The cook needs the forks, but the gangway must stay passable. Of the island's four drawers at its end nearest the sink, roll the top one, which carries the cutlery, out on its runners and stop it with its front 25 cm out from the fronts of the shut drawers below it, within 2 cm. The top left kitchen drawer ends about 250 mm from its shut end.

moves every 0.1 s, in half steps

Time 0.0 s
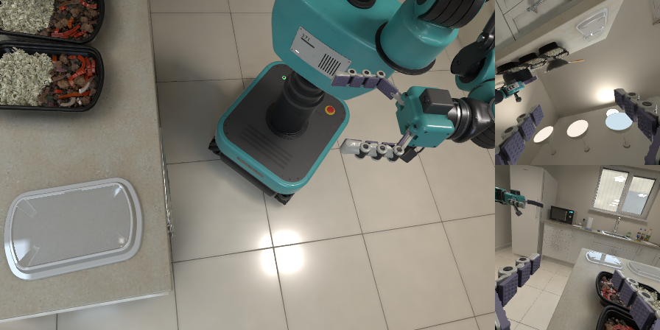C567 R464626386532507405405501468116e510550451 L552607315400507504495485401116e629536384

R503496500 L503498500
hold
Re504504499 L503504500e499508496
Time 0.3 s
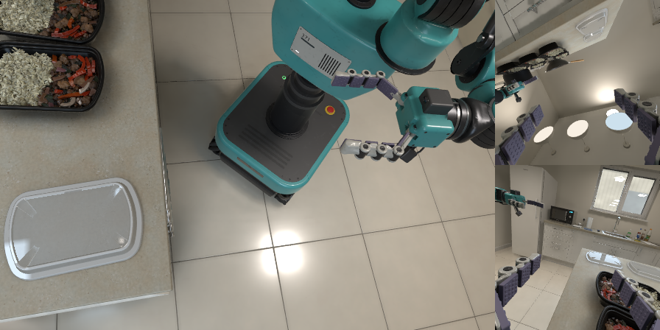C567 R464626386532507405405501468116e510550451 L552607315400507504495485401116e629536383

Re510508500 L503510500e500516497
R503496500e517512500 L503520500e499524498
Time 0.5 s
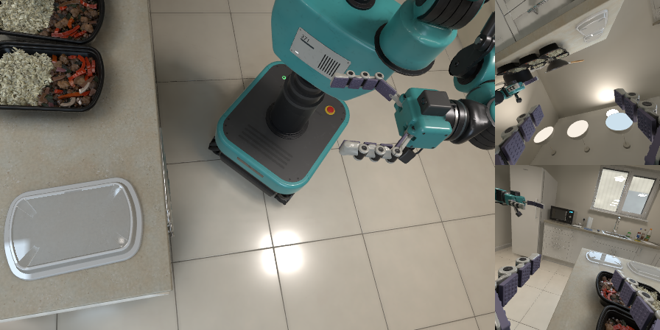C567 R463626386532507405405501468116e510550451 L552609315400507504495485401116e629537383

R503494500e523514500 L503526500e499530498
Re528518501 L503532500e499536496
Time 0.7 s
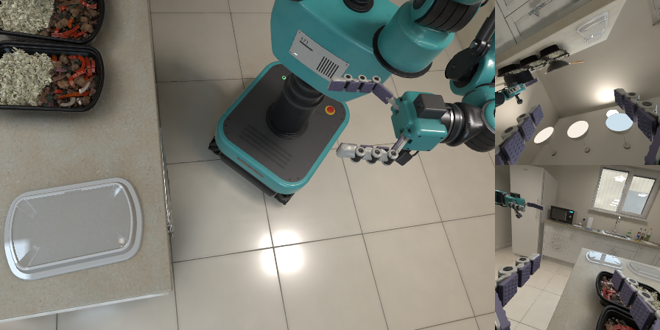C567 R463626386532507405405501468116e512551451 L552612315400507504495485401116e629539383

Re531522502 L503538500e499542498
Re536526501 L503542500e499546498
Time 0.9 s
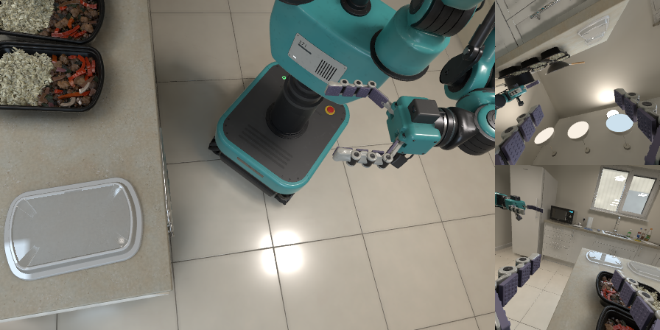C567 R464626386532507405405501468116e515553451 L552615315400507504495485401116e629542383

Re536528501 L504546502e500550497
Re536532501 L504548502e500552497
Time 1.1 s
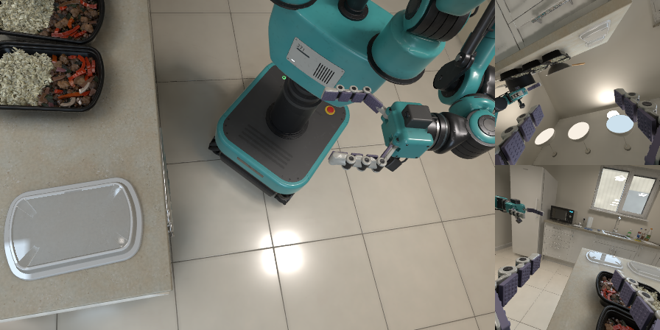C567 R463625386532507406405501468116e518555451 L552620315400507504495485401116e629547383

Re538534501 L503548500e499554498
Re536536501 L501548502e500554500
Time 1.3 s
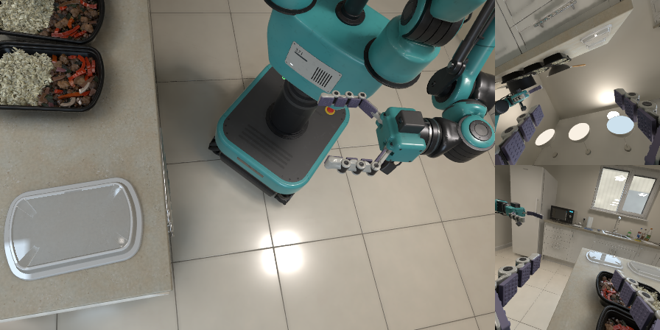C567 R464625386532507406405501468116e522558451 L552624315400507504495485401116e629551383

Re533534501 L501546502e499550498
Re528532501 L501542502e499546498
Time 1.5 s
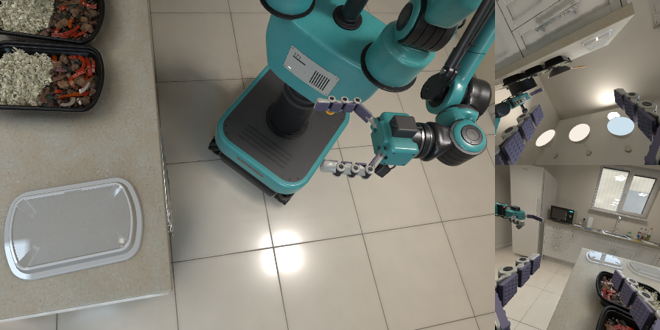C567 R464625386532507406405501468116e525561451 L552629315400507504495485401116e629556383

Re526530501 L503536500e500540497
R501498502e520528500 L503532500e499536498
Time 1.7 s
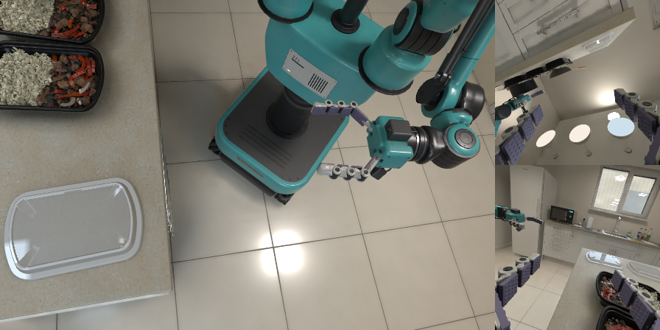C567 R464625386532507405405501468116e528564451 L552632315400507504495485401116e629559383

Re514522499 L503524500e500528497
L503518500e499520496
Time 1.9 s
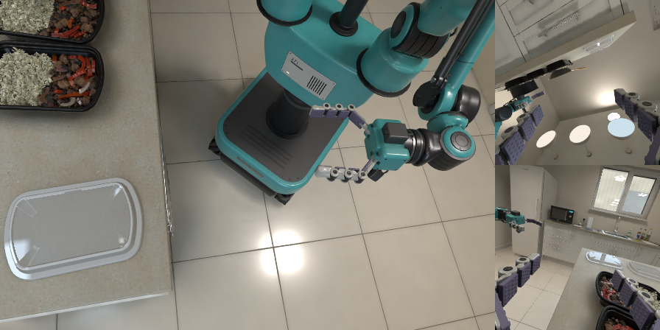C567 R463625386532507405405501468116e530566452 L552634315400507504495485401116e629562384

R503498500 Le499512496
hold
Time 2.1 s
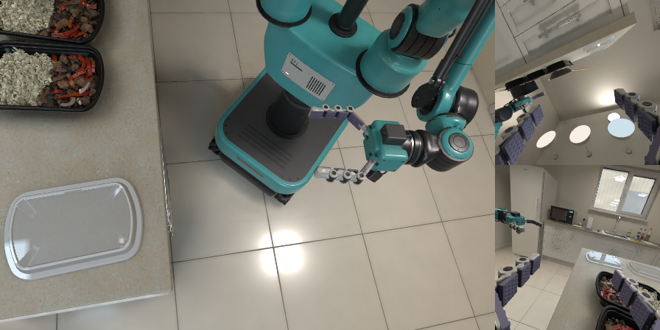C567 R463625386532507405405501468116e530567452 L552635315400507504495485401116e629563384

hold
hold
L488508501492504496486
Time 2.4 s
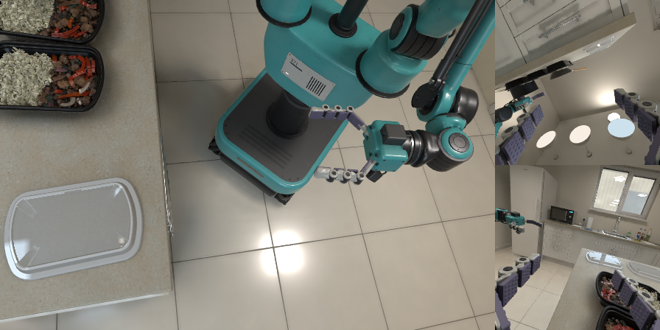C567 R464625386532507405405501468116e530567452 L552635315400507504495485401116e629564384

L476518501482508493472
L458530497472512489500
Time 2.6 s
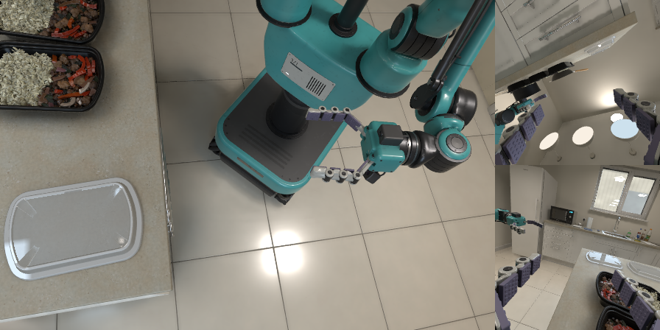C567 R464625386532507405405501468116e530567452 L550637315401509505493481402109e629564382

L446538495466516485466
L441542494462518483500
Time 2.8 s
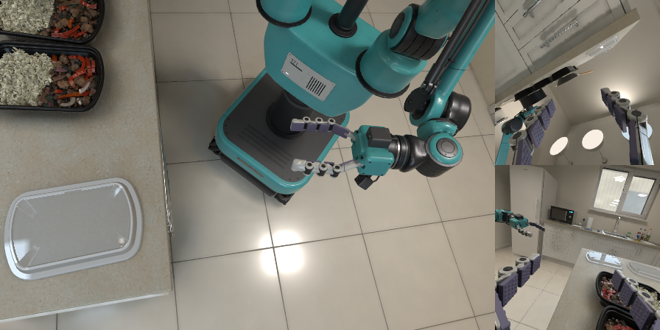C567 R463626386532507405405501468116e530567452 L545640314401514508488472405075e627565380

L438544494462518483486
L438544494460518483500
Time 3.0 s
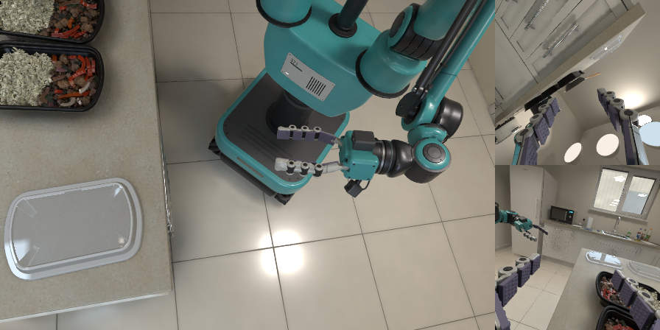C567 R463626386532507405405501468116e530567452 L540644313403520512481462410063e625566377

L438544494460518483483
L438544494460518483500
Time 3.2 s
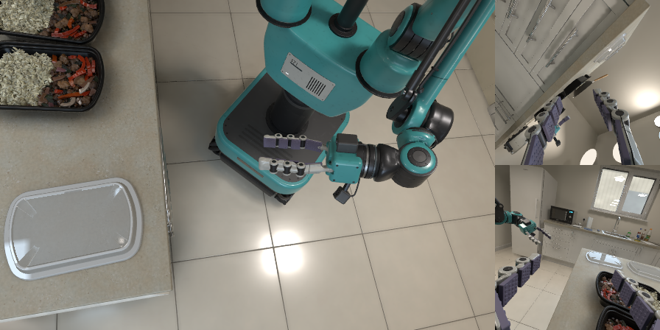C567 R463626386532507405405501468116e530567452 L534648313405527515474452416049e622567374

L437544492460518483484
L437544492460518483500
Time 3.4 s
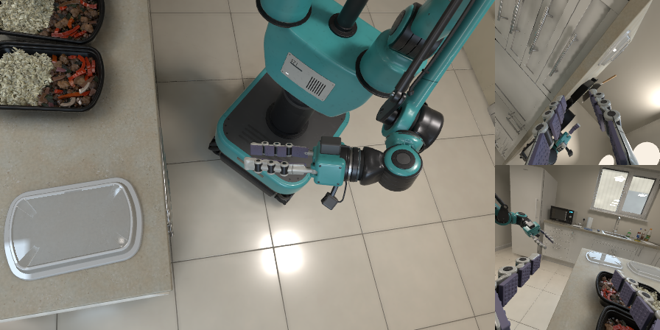C567 R463626386532507405405501468116e530567452 L528652312407534516466444424035e620568372

L437544492460518483500
L440544493460518483500
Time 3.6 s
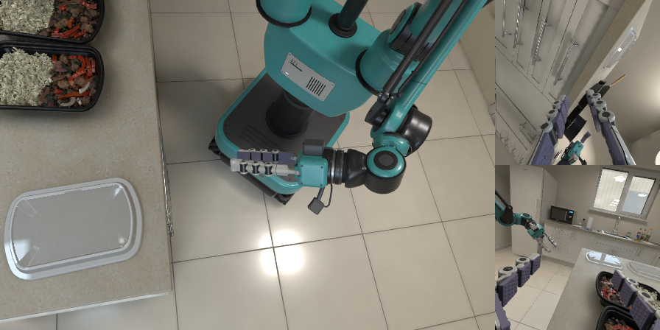C567 R463626386532507405405501468116e530567452 L522657311410541517459438433033e617569371

L441544494460518483500
L442542496461518481500
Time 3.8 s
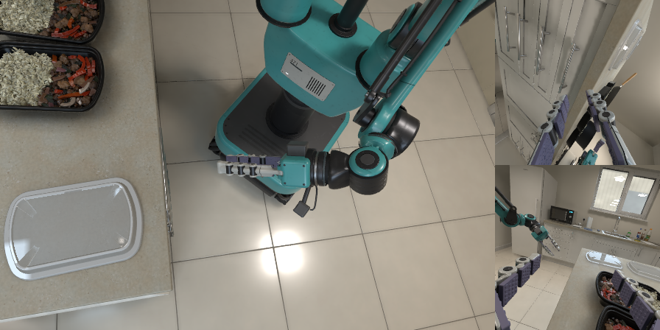C567 R463626386532507405405501468116e530567452 L517661310414547517452432444033e614570369

L442544496461518481500
L443544497461518484500
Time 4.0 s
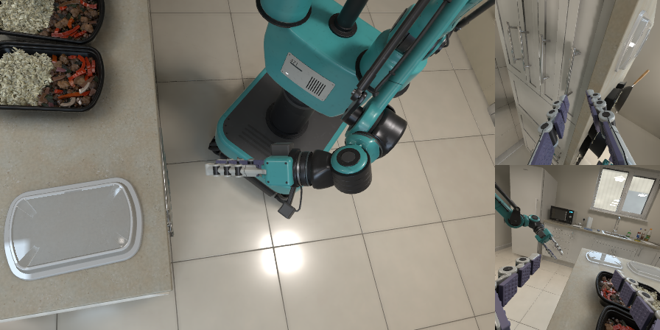C567 R463626386532507405405501468116e530567452 L512665310417554516445430455033e610571368

L445544496461518484500
L449542498461518484500
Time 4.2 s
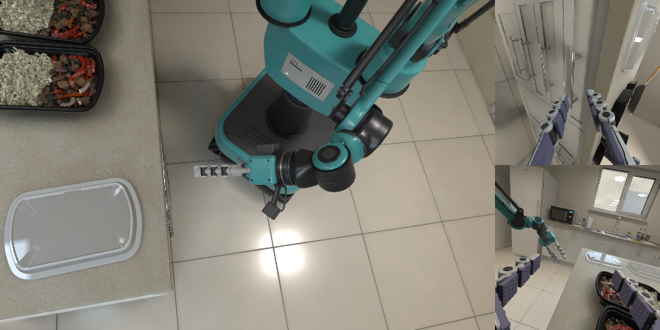C567 R463626386532507405405501468116e530567452 L506669309421560513440428467033e607573367

L453540500464516485500
L463534500468512487500
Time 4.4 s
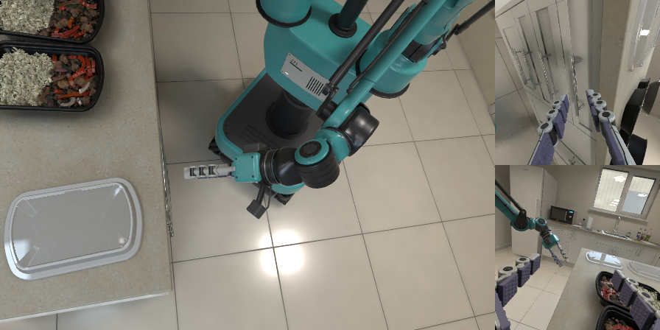C567 R463626386532507405405501468116e530567452 L502673309425565511434428478033e604574367

L474524502476510491500
L487512502
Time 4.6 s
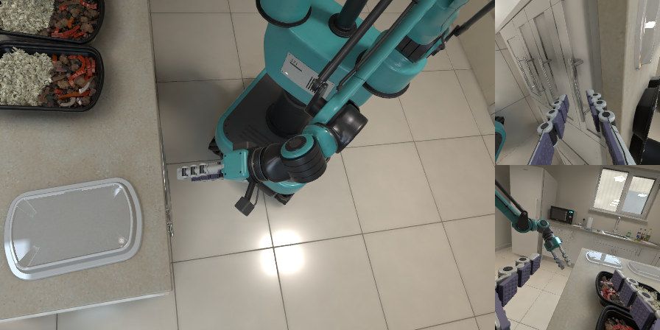C567 R463626386532507405405501468116e530567452 L499676309427568507431429487033e602575367

L496504501
L500500500499500498500
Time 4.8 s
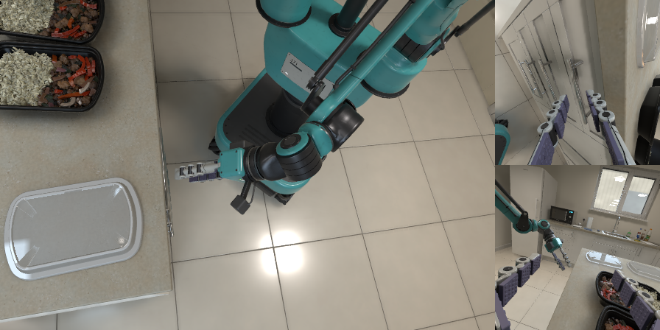C567 R463626386532507405405501468116e530567452 L498677309428569507431429489033e601575367

hold
hold
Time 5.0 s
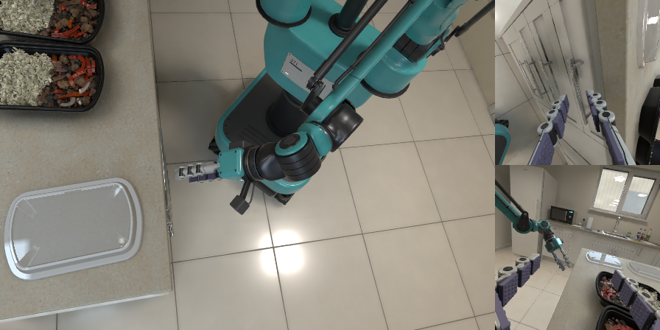C567 R463626386532507405405501468116e530567452 L498677309429570506430429489033e601575367

L487512502
L470530503
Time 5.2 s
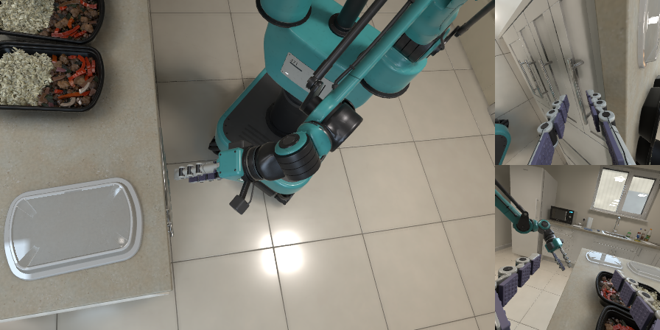C567 R463626386532507405405501468116e530567452 L497677309429570506430429489033e600575367

L452548503
L445556503
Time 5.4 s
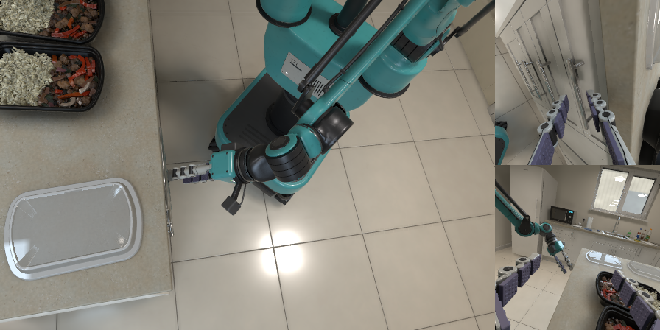C567 R463626386532507405405501468116e530567452 L493682310429570506430429489033e597578364

L445556506
R504496502 L449548505
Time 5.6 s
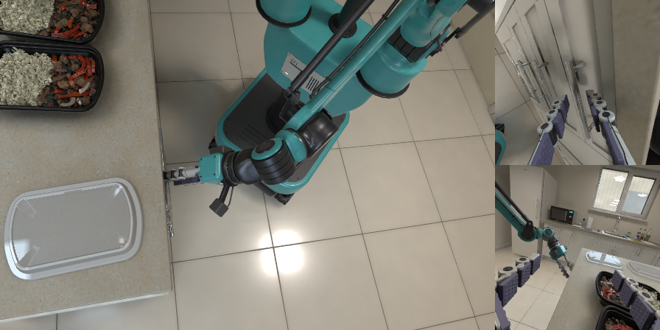C567 R463626386532507405405501468116e531567452 L488687310429570507430429489033e592582362

L461536504
L474524505
